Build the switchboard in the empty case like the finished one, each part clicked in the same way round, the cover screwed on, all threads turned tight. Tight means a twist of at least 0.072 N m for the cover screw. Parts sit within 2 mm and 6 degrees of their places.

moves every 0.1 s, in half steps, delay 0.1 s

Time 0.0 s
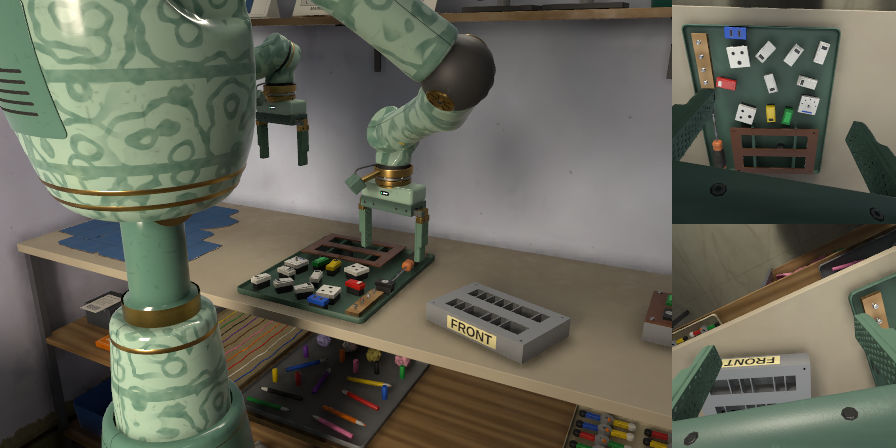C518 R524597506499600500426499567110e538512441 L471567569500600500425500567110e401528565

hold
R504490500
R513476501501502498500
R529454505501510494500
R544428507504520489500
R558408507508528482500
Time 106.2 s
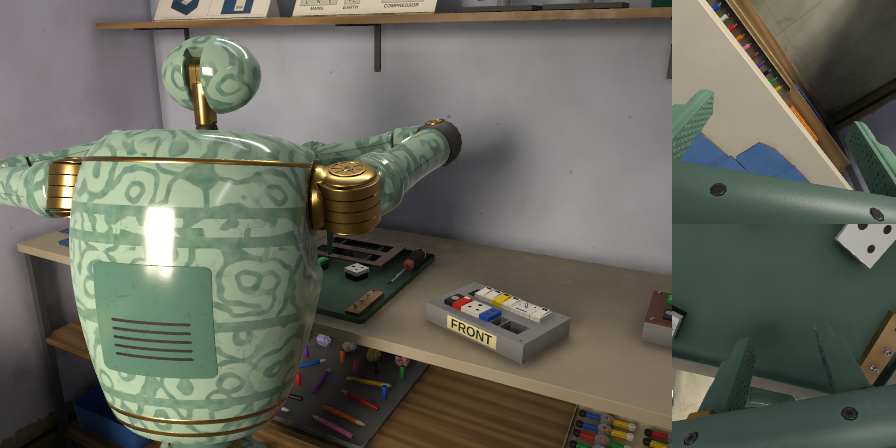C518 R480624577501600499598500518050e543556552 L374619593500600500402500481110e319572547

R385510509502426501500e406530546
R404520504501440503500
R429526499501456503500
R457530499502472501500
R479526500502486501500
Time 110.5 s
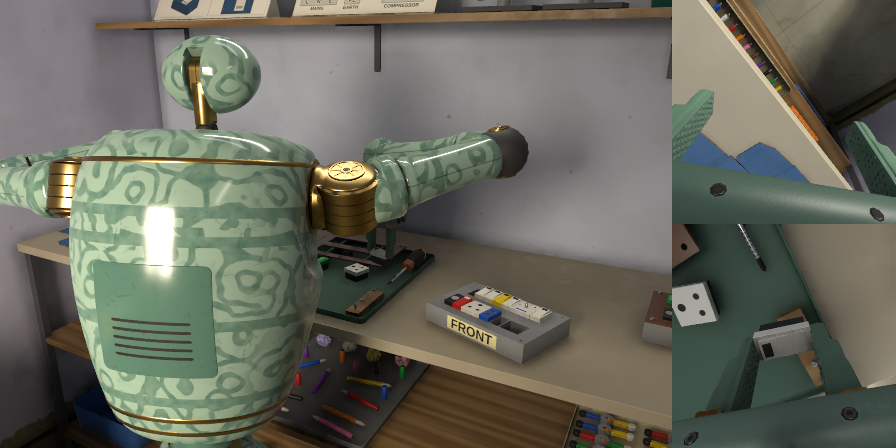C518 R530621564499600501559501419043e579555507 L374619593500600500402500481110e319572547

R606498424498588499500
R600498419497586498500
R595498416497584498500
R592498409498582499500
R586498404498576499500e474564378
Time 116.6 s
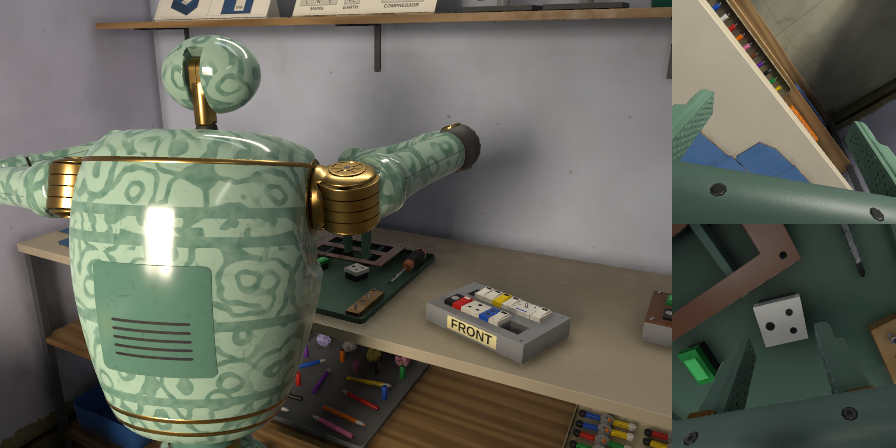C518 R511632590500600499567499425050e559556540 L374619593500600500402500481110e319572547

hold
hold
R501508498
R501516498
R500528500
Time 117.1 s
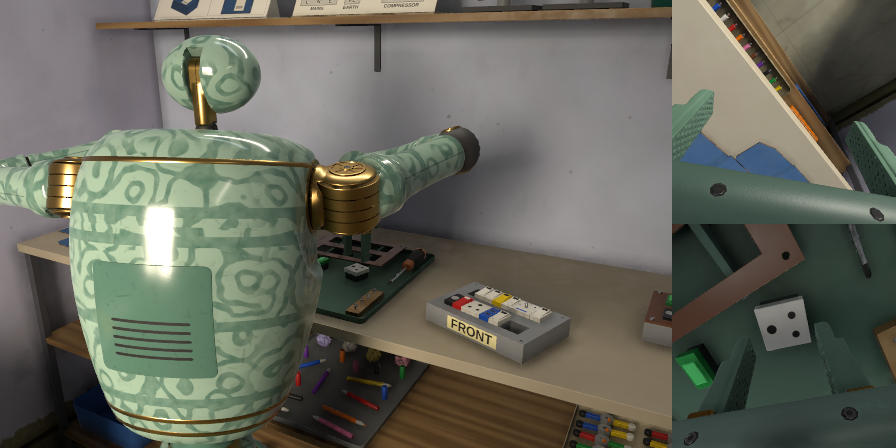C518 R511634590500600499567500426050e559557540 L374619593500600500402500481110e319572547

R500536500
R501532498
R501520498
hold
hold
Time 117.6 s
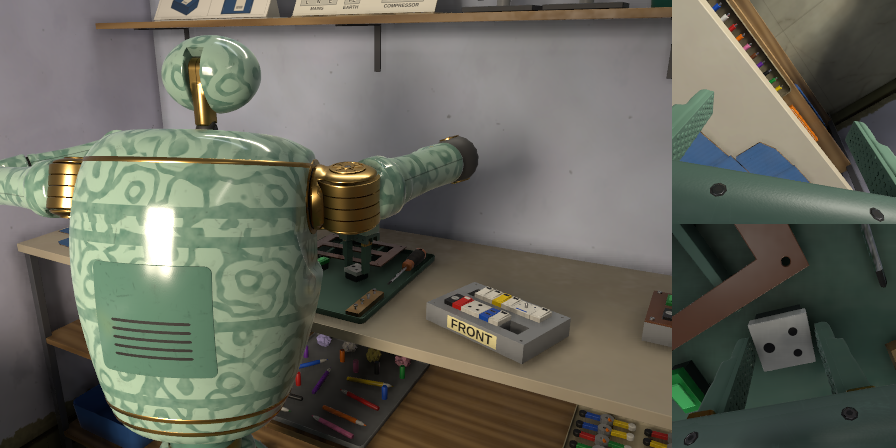C518 R511641590500600499567500425050e559562541 L374619593500600500402500481110e319572547

R498498499500498500484
hold
hold
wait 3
R500482500
R501464498
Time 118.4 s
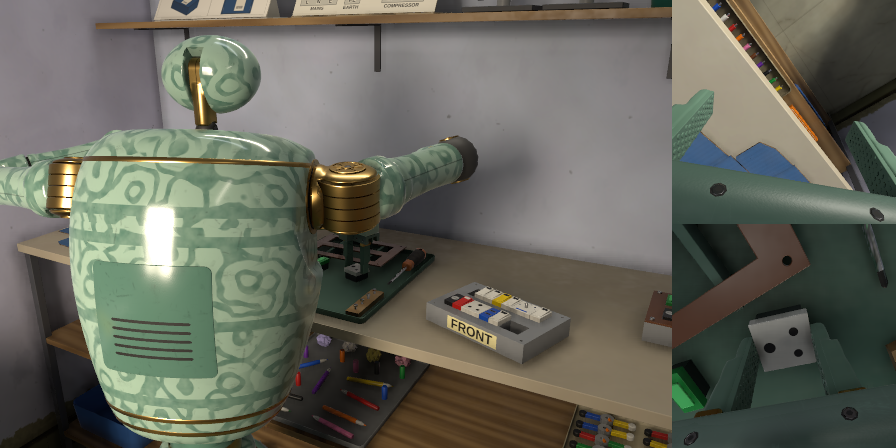C518 R511640590500600499567500426043e559561541 L374619593500600500402500481110e319572547

R504448497502502501500e505464491
R510440494500506500500
R525446484500512500500
R542458473500518500500
R564470460500526500500
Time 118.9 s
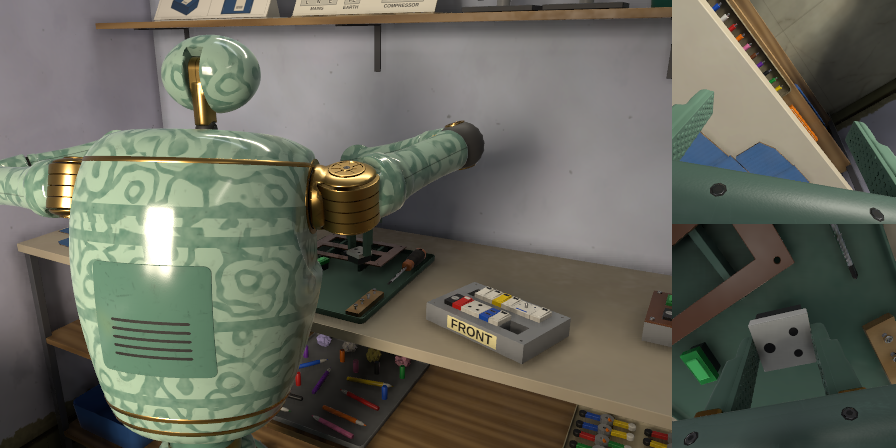C518 R515627588500600500562501422043e564552534 L374619593500600500402500481110e319572547

R579478448498534499500
R591488436498542499500
R598492424498550499500
R600494416500556500500
R595496411500556500500
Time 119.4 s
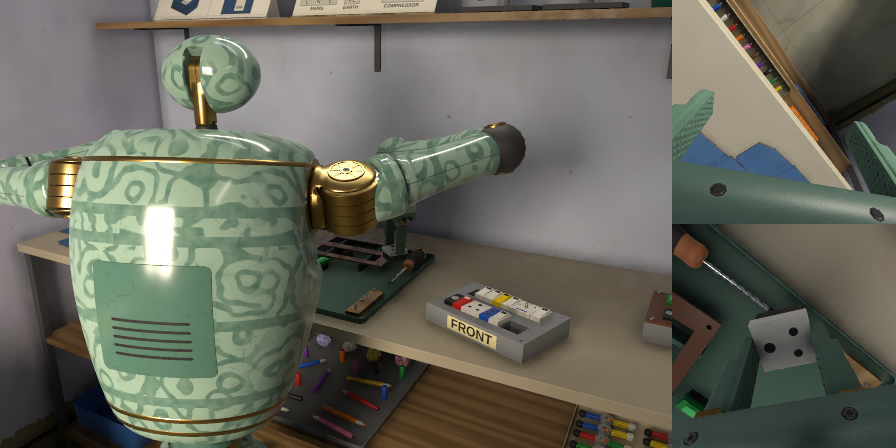C518 R538622572500600501528501404043e579553508 L374619593500600500402500481110e319572547

R592496405497558501500
R588496405497560501500
R583498400498560499500
R579498395497558498500
R574496392497556498500e476572379
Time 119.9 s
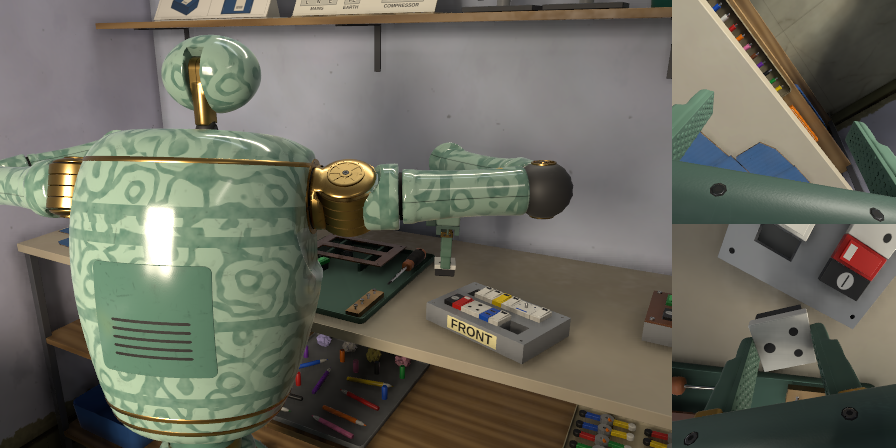C518 R562621546499600501474501403043e582567472 L374619593500600500402500481110e319572547

R571496389498556499500
R565500388498552499500
R561504387498548499500e447540402
R548510401498540499500e448536421
R537516418496530500500e455530441
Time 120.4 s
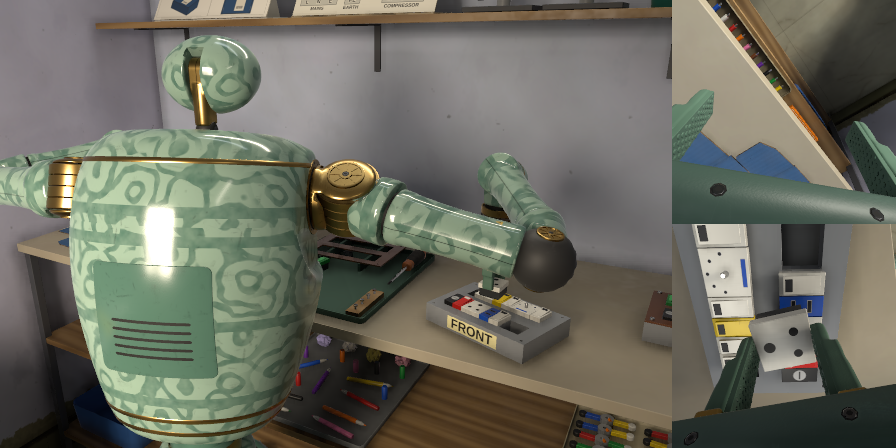C518 R580621517500600501432501427043e569582443 L374618593500600500402500481110e319572547

R524522445496520500500e469520462
R514524471498510499500
R506516490
R502504497
hold
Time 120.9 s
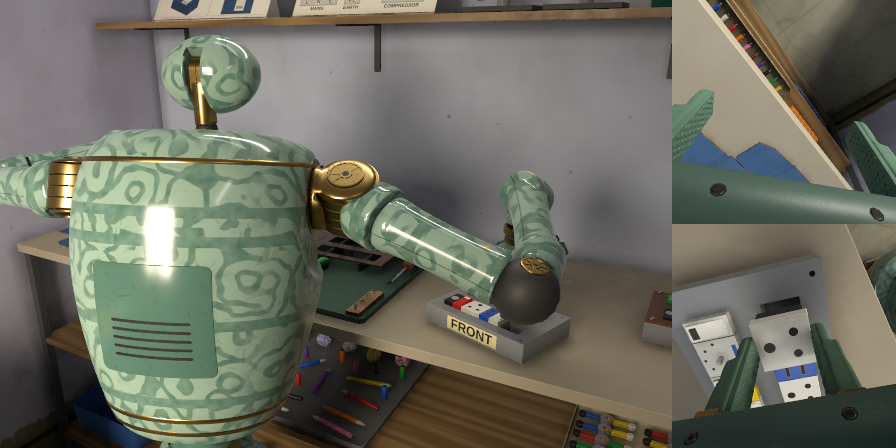C518 R584626506500600500423500436043e564586438 L374619593500600500402500481110e319572547

hold
R500506500502502501500
R500514500501502503500
R500520500501500503500
R500522500
R498524499e491522500
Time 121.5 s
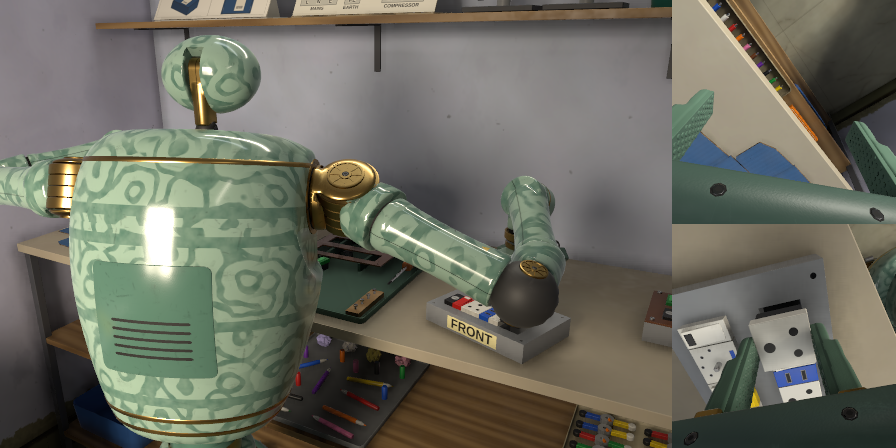C518 R584630506498600500423499436043e564588438 L374619593500600500402500481110e319572547

R498526499
R500526500
R500526500
R500520500
R501522498
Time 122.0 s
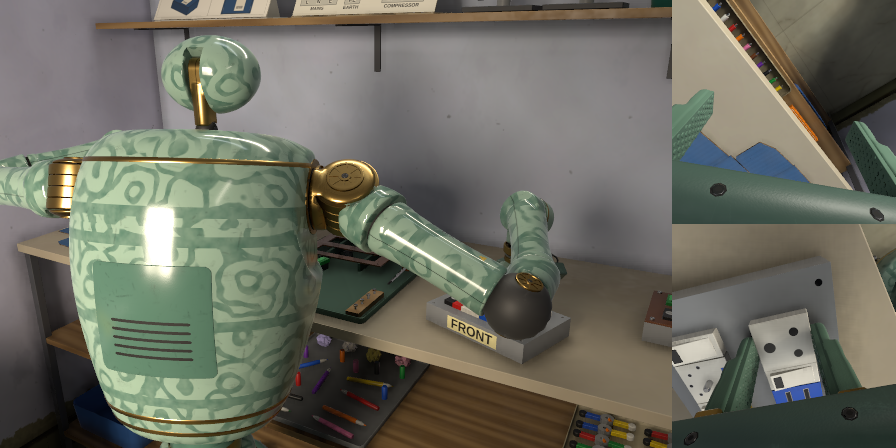C518 R584635506499600501423500436043e562592438 L374618593500600500402500481110e319572547

R501512498
R500502500e497506498
R500500500
hold
hold
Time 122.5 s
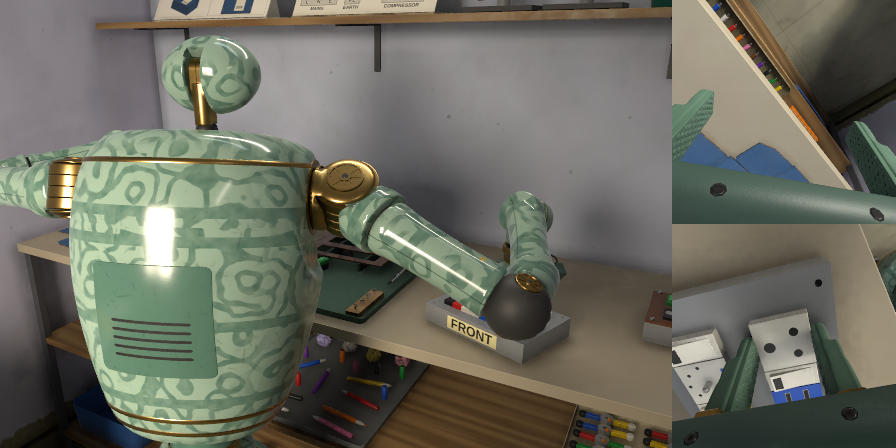C518 R584635506499600500423500436043e562592438 L374619593500600500402500481110e319572547

hold
R500500500500500500510
R500500500500500500507
hold
hold
R500496500
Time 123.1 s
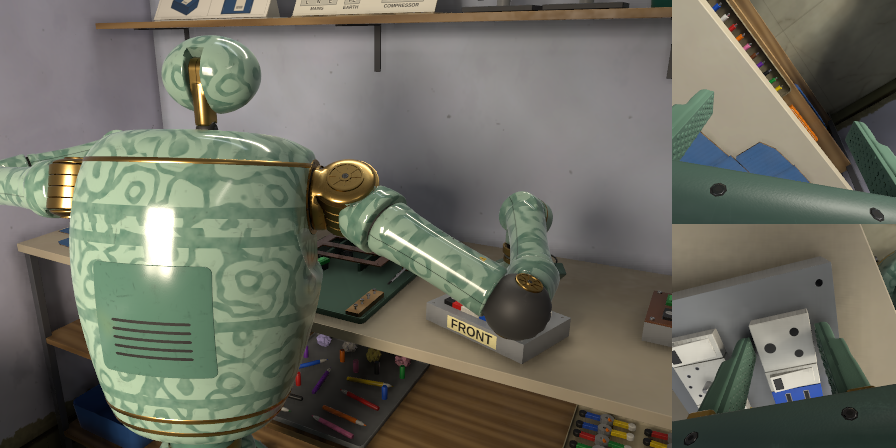C518 R584635506499600500423500436050e562592438 L374619593500600500402500481110e319572547

R500484500
R499472502500498500500
R490468522500494500500
R480470548500488500495e535476536
R465478579500476500500e549472560
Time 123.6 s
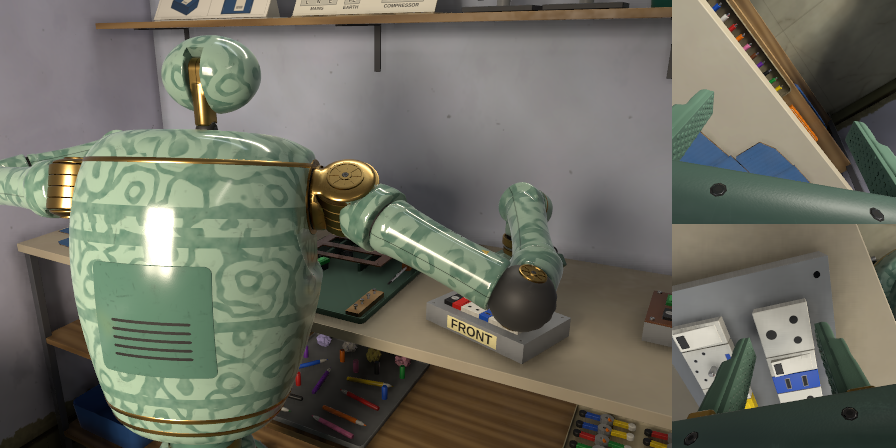C518 R583630510499600500425500434050e567587442 L374618593500600500402500481110e319572547

R451484601502466501493e558464585
R440490611500460500500e561446600
R438492612500458500496e557420612
R431494611503454499500e545408621
R424496611503450499497e527420632
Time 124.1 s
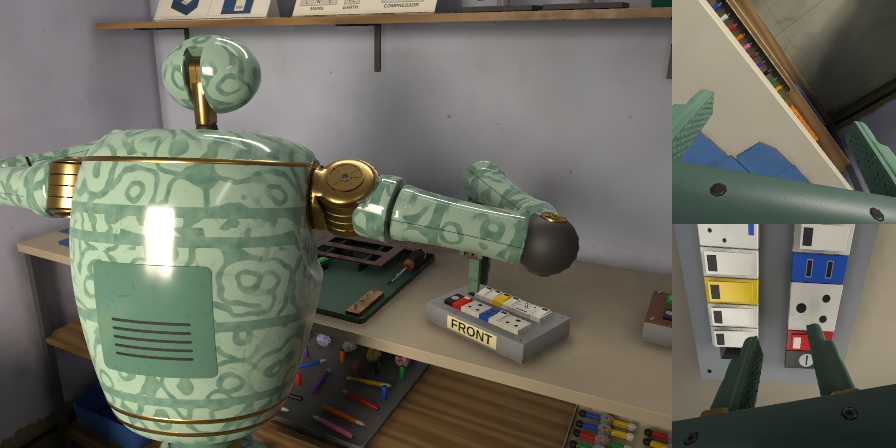C518 R568627538499600499452499413038e582569470 L374619593500600500402500481110e319572547

R420494606502448501500
R417494603502448501496
R415494599503448502500
R411494597503448502500
R407494592502448501500
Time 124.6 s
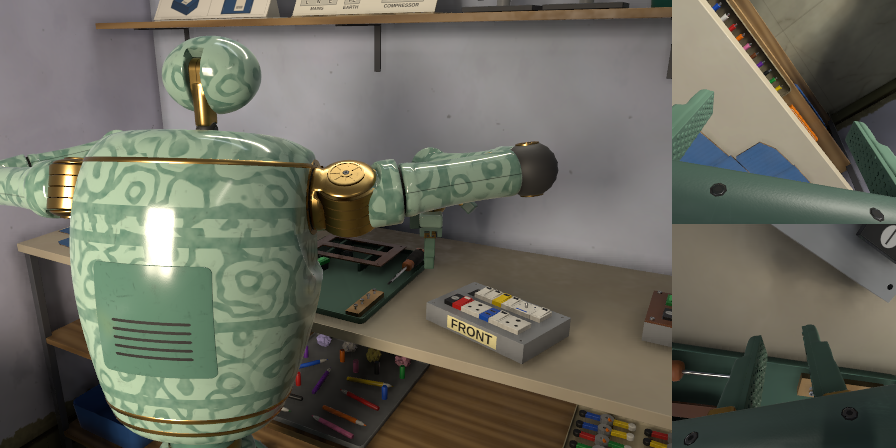C518 R546626566500600499498499400031e579554507 L374618593500600500402500481110e319572547

R403494588503448499500
R398494585503448499500
R394494583502450501497e427492606
R392496579502452501500e420496597
R391496572502454501500e418506585
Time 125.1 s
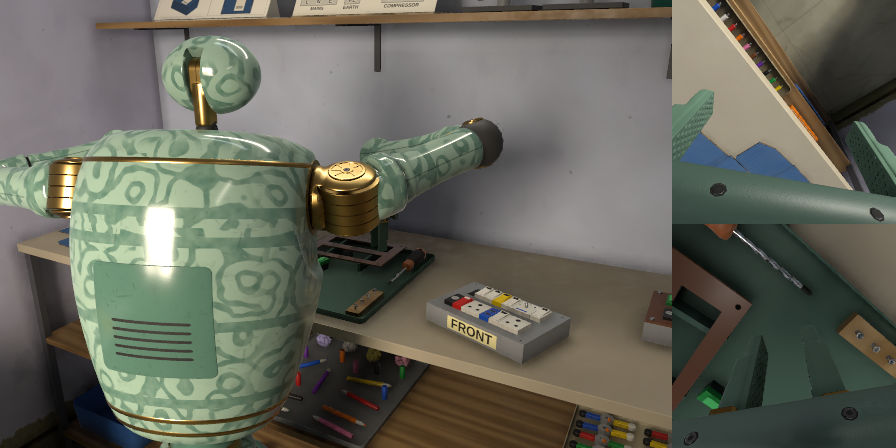C518 R518624589500600499545499411028e560551538 L374618593500600500402500481110e319572547

R396502563502458501500e417512575
R403508554503464502500
R419518542503472502500
R436526533502478501500
R459530520502484501500
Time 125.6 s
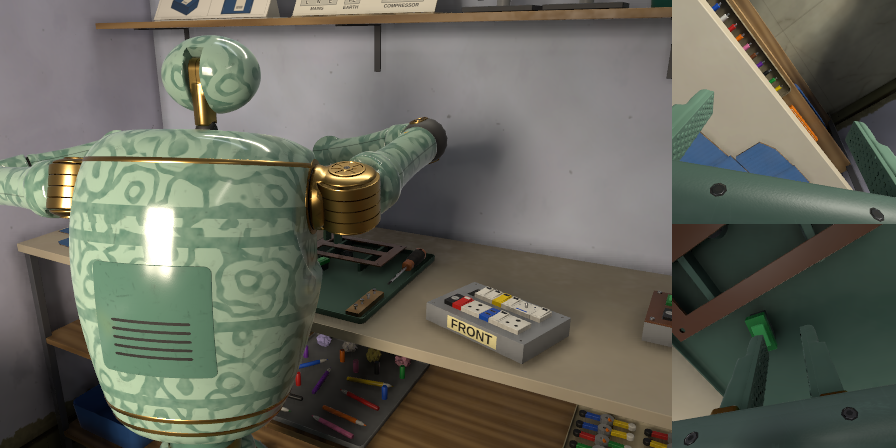C518 R493627603500600499572499430028e540556553 L374619593500600500402500481110e319572547

R481528510503492499500
R494516503
hold
hold
R503500499
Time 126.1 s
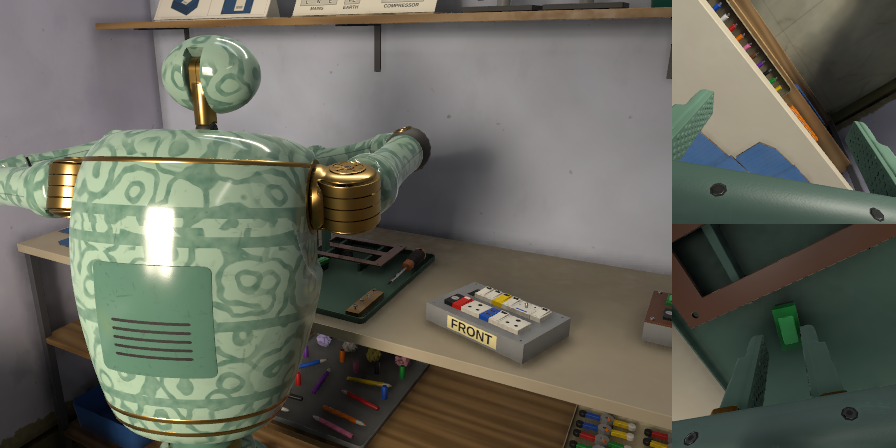C518 R488632605500600500575500434028e538559555 L374619593500600500402500481110e319572547

hold
hold
R499506497
R498514495
R499526493
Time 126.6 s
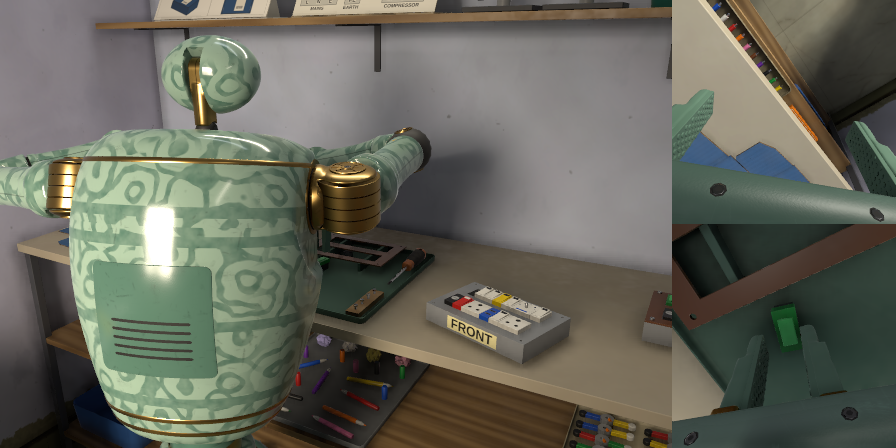C518 R488634605500600500575500434028e538560555 L374619593500600500402500481110e319572547

R499534493500502500500
R500532496
R501520498
R499508497
R499502497
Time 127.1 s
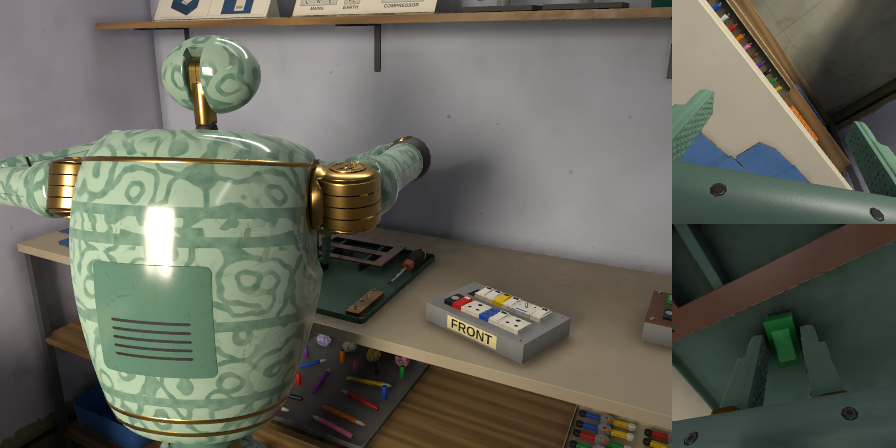C518 R488641604500600500575500434028e538564555 L374619593500600500402500481110e319572547

hold
R500500500500500500484
R500498500
hold
hold
hold
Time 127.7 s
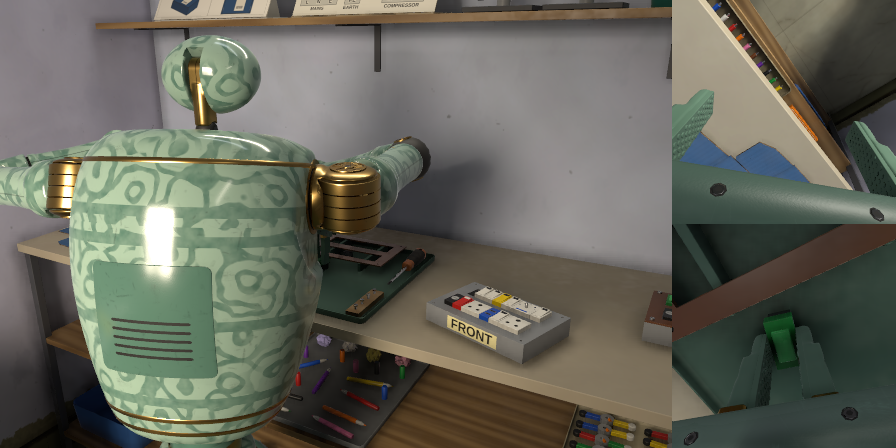C518 R488641604500600500575500434021e538564555 L374619593500600500402500481110e319572547

hold
R501496498
R499494497
R494496494
R493498492
R495502493
R496504495
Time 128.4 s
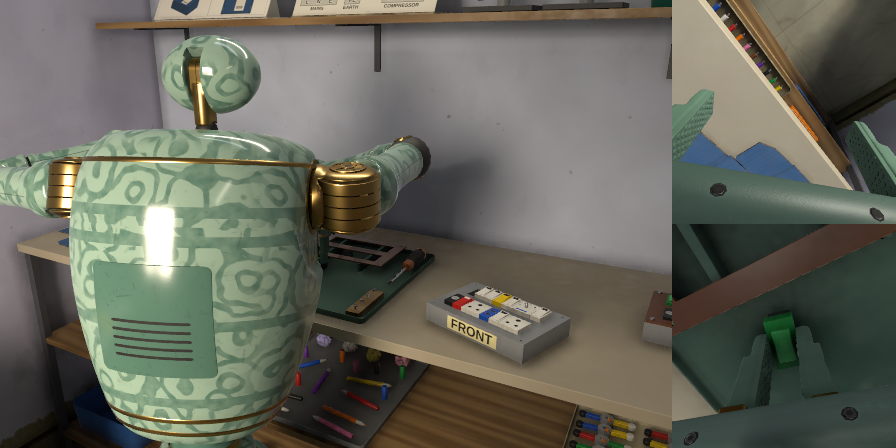C518 R487640603500600500575500434021e538564555 L374619593500600500402500481110e319572547

R497502496
hold
hold
hold
R500500500500500500510
R500500500500500500508
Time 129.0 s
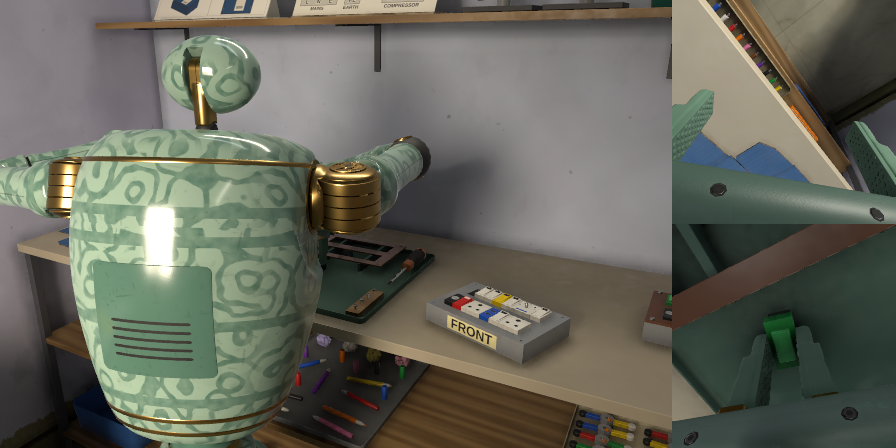C518 R487641603500600500575500434025e538564555 L374619593500600500402500481110e319572547

hold
hold
R501490498500500500503
R501476498
R500472500500512500514e501474498
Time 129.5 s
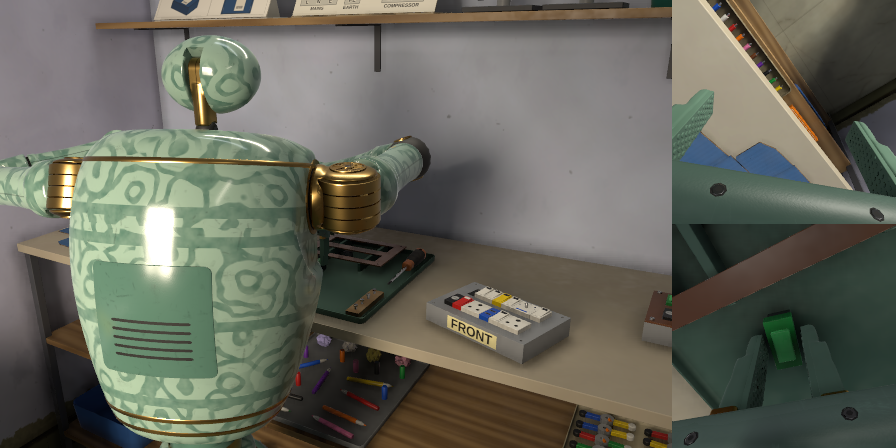C518 R487639603500600500575500434032e538563555 L374619593500600500402500481110e319572547

R498476499500534500500
R498484499500560500506
R501488498500580500500
R501490498502592501500
R498490499502596501500e488466500
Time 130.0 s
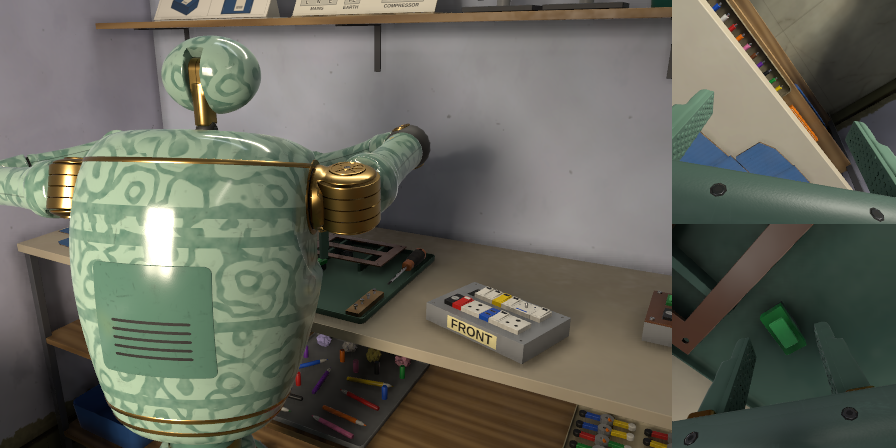C518 R487635603500600500533500406050e537556555 L374619593500600500402500481110e319572547

R498490499500598500500e483464502
R500490500500598500500e484466500
R501490498499588502500e486472501
R501490498499574502500
R500494500500554500500
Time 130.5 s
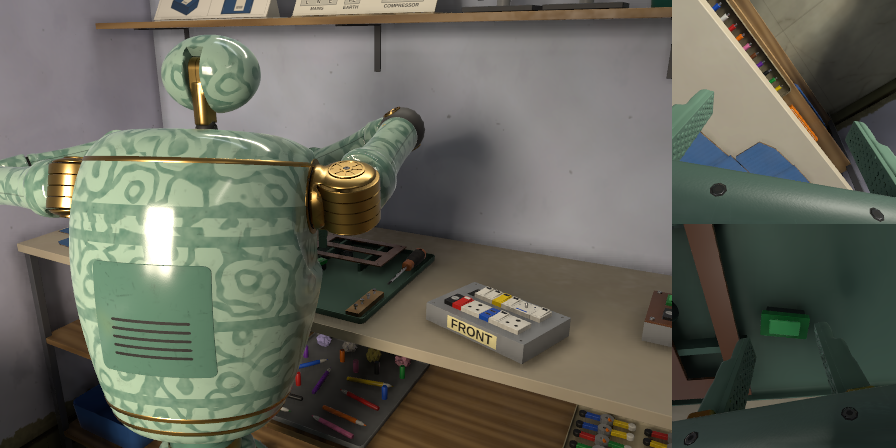C518 R487632603500600500449500414050e533547555 L374619593500600500402500481110e319572547

R500500500500528500500
R499502497500510500500
R501500498500502500500
hold
hold
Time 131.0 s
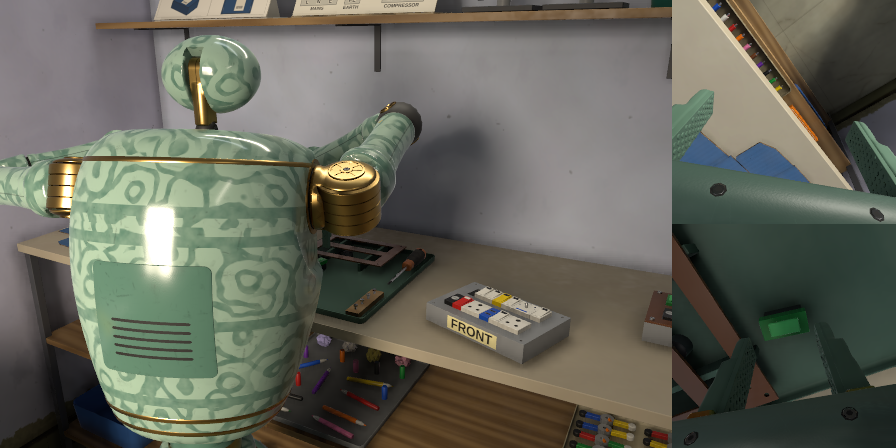C518 R487632603500600500433500426050e533546555 L374619593500600500402500481110e319572547

hold
R499506497
R499516497
R499528497
R501536498
R499530497
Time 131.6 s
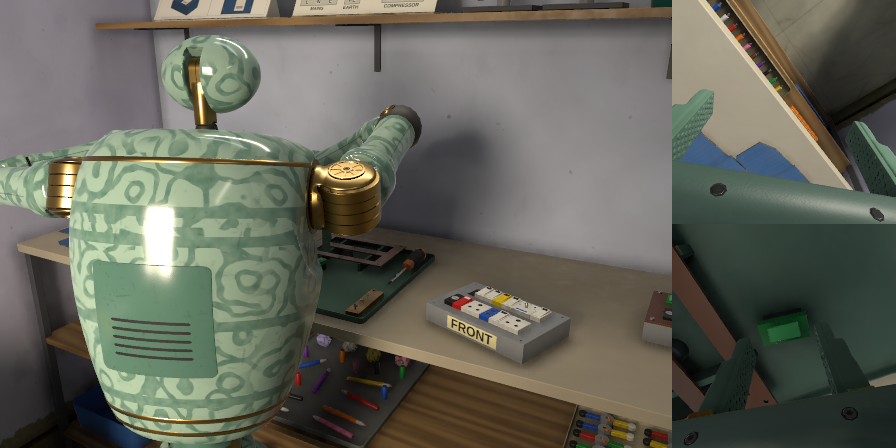C518 R487637602500600500433500425050e532550556 L374619593500600500402500481110e319572547

R498518499
R500508500
hold
hold
R500500500500498500484
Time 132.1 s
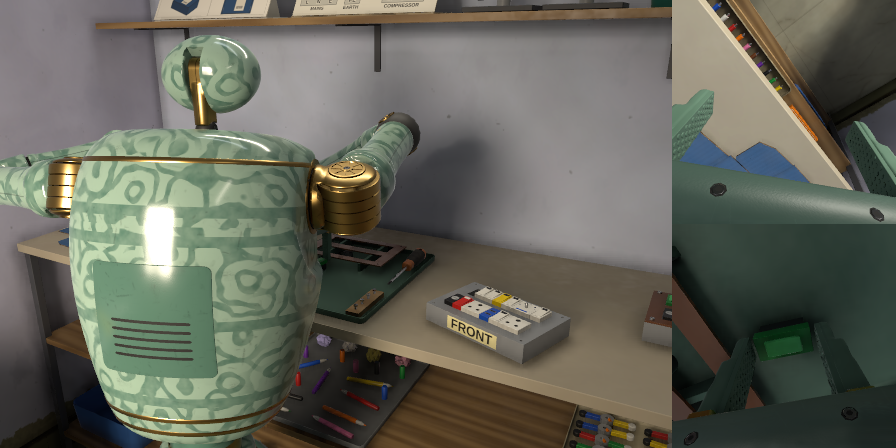C518 R487641602500600500433500425050e532552556 L374619593500600500402500481110e319572547

hold
R499498497
hold
hold
hold
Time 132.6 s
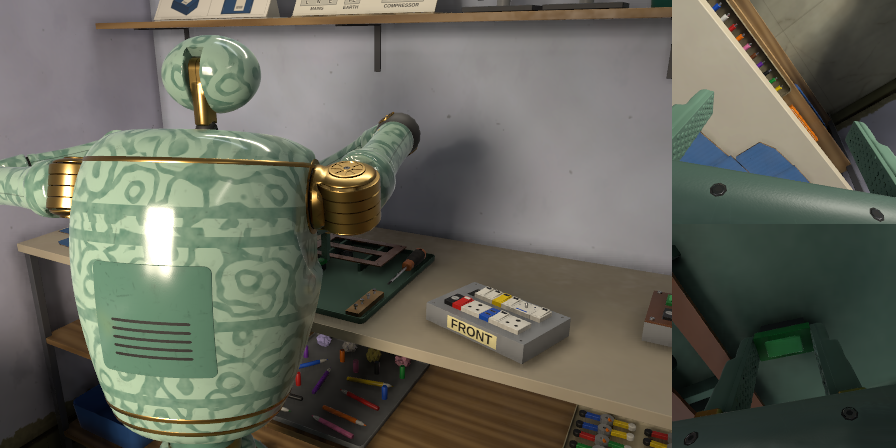C518 R487641602500600500434500425043e532552556 L374619593500600500402500481110e319572547

R500482500
R500462500
R505446496
R512438491500502500500e513458484
R527446481e527458476
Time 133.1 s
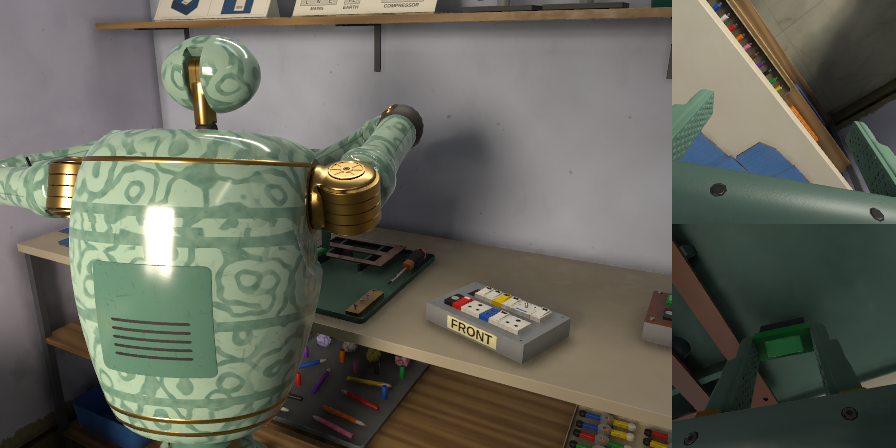C518 R488630602500600500434500425043e534545554 L374619593500600500402500481110e319572547

R545458468500502500500
R569472454500504500500e573486456
R587480443498504499500e591496441
R599488434498504499500e593496428
R606492429498506499500e595508416
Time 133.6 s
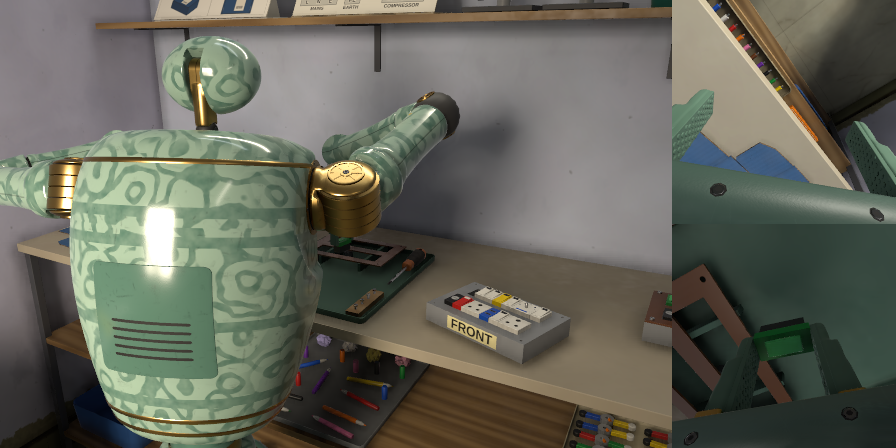C518 R508623589500600501431501427043e554540540 L374619593500600500402500481110e319572547

R610494426498506499500e595524404
R614494427498506499500e591530395
R613496426498506499500e577540387
R614498424498506499500
R613496426498506499500e551550375
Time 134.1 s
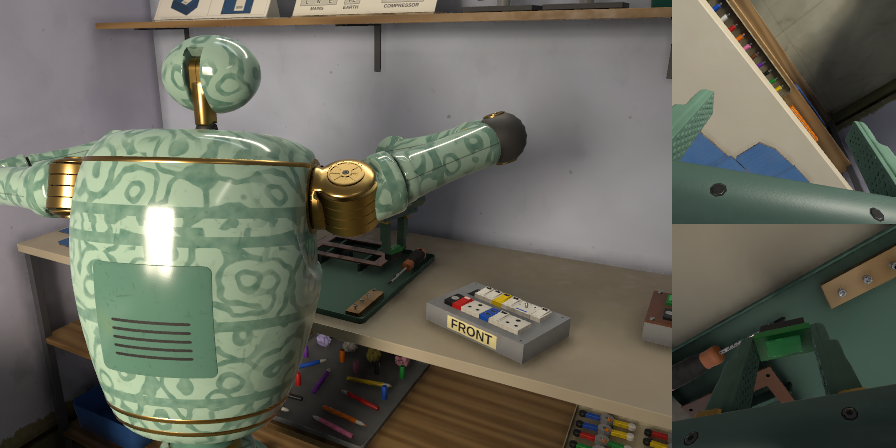C518 R538621569499600501427500431043e577549510 L374619593500600500402500481110e319572547

R612496427498506499500e538554379
R613498426498506499500
R611502429498506499500
R597510437
R579518448499504497500
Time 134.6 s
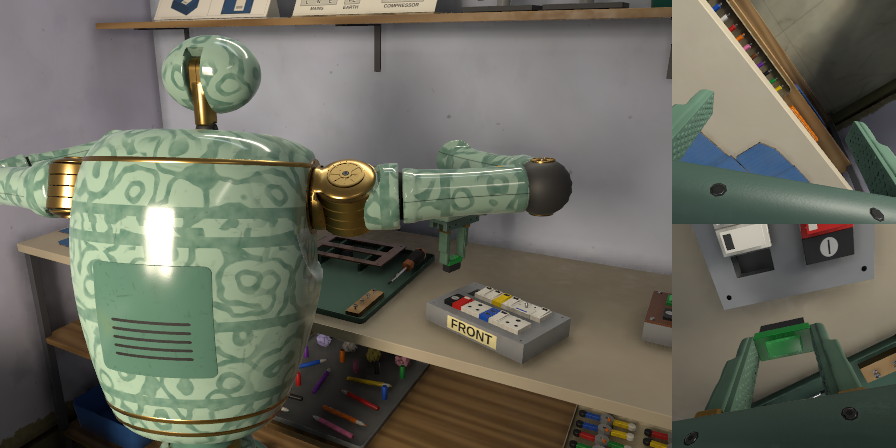C518 R567621551499600501424500435043e583563479 L374618593500600500402500481110e319572547

R554524466
R529524482
R512516491
hold
hold
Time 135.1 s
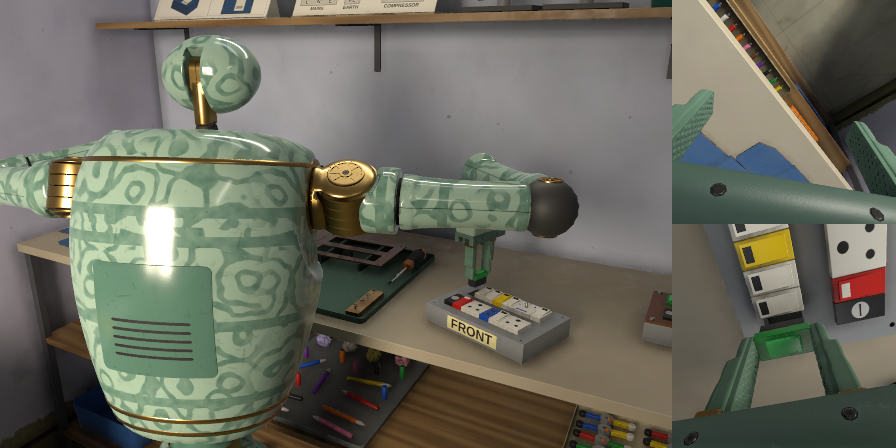C518 R575626546500600500423500436043e582567473 L374619593500600500402500481110e319572547

hold
R499506502
R499514502
R500520500
R501522498
R501524498
